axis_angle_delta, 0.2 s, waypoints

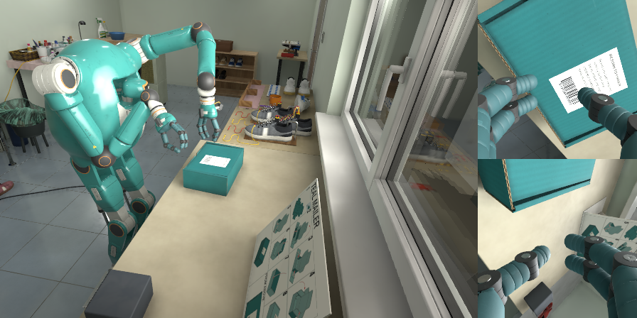R 399 -125 944, 69 -36 -63, 71 13 69, 14, tips 0 -16 146, 12 15 147, -12 15 147. L 463 34 932, 10 -4 -99, 86 -49 10, 39, tips 0 29 146, 12 -27 147, -12 -28 147. Base. Camera 842 -1039 1476, -19 85 -49, 96 26 6

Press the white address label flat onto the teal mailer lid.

right position: 0.0 0.0 -0.1; rotation: -0.19 0.94 -0.28 0.1; gripper: 1.4; thumb: 0.0 -0.1 0.0; index: 0.0 0.0 0.0; middle: 0.0 0.0 0.0
left position: -0.2 4.1 1.8; rotation: 0.41 0.91 -0.05 0.3; gripper: 4.0; thumb: 0.0 0.0 0.0; index: 0.0 0.0 0.0; middle: 0.0 -0.1 0.0
base: 0.0 0.0 0.0
